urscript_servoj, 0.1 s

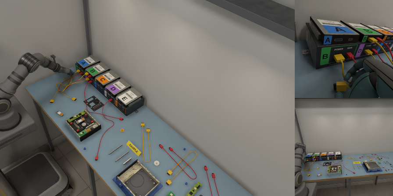R joints -2 52 38 94 82 -53 -21, 575 210 26, 36 32 -87, 60 -80 -4, 17, tips 14 19 90, 14 59 92, 5 37 62. Torso joints 565. Base. Camera -26 -1078 1203, 54 45 -72, 71 -70 10
servoj([-0.0331, 0.9090, 0.6653, 1.6463, 1.4301, -0.9235, -0.3669])
rq_move(203)
set_thumb([0.014, 0.019, 0.090])
set_index([0.014, 0.059, 0.092])
set_middle([0.005, 0.037, 0.062])
set_torso([0.565])
set_base([0.000, 0.000, 0.0000])

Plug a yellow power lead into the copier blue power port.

servoj([0.0332, 0.7645, 0.7363, 1.7148, 1.6235, -1.0139, -0.4258])
rq_move(225)
set_thumb([0.015, 0.024, 0.090])
set_index([0.015, 0.054, 0.092])
